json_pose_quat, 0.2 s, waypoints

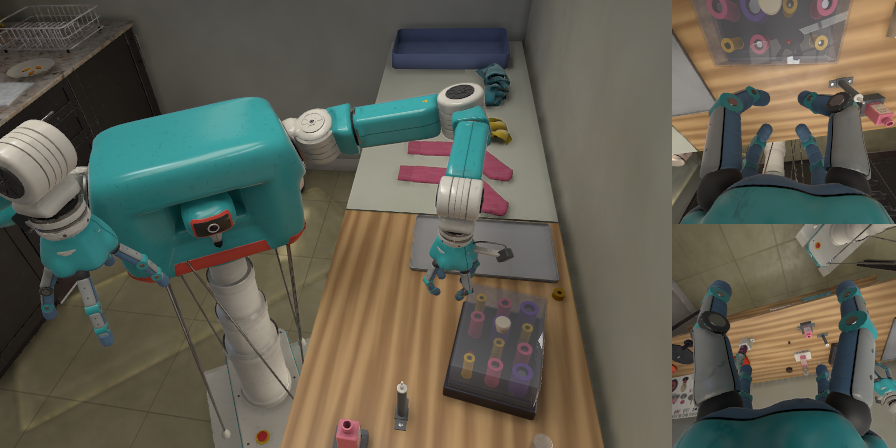R 468 -136 485, 0 0 -100, 0 100 0, 126, tips 0 -73 123, 72 0 123, 0 72 123, -72 0 123. L 430 411 231, 0 0 -100, 100 8 0, 45, tips 0 29 123, 29 0 123, 0 -29 123, -29 0 123. Base. Camera 989 54 969, -73 19 -66, 31 95 -8
{"right": {"position": [0.468, -0.136, 0.485], "rotation": [0.000, -0.001, 1.000, -0.001], "gripper": 0.126, "thumb": [0.000, -0.073, 0.123], "index": [0.072, 0.000, 0.123], "middle": [0.000, 0.072, 0.123], "ring": [-0.072, 0.000, 0.123]}, "left": {"position": [0.430, 0.411, 0.231], "rotation": [0.002, -0.677, -0.736, 0.001], "gripper": 0.045, "thumb": [0.000, 0.029, 0.123], "index": [0.029, 0.000, 0.123], "middle": [0.000, -0.029, 0.123], "ring": [-0.029, 0.000, 0.123]}, "base": [0.000, 0.000, 0.000]}

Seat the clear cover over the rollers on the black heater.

{"done": true}
